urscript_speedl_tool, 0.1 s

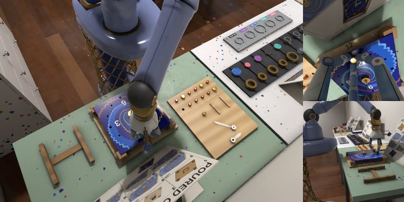R -18 657 255, 0 100 0, -92 0 39, 14, tips 0 -15 146, 13 7 146, -13 7 146. Base. Camera 715, 1 86 50, 100 -1 0

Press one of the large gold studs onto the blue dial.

speedl(in_tool([-0.002, -0.001, 0.037, 0.00, 0.00, 0.00]), a=5)
rq_move(255)
set_thumb([0.000, 0.062, -0.040])
set_index([-0.071, -0.040, -0.060])
set_middle([0.070, -0.040, -0.060])
set_base([0.000, 0.000, 0.00])
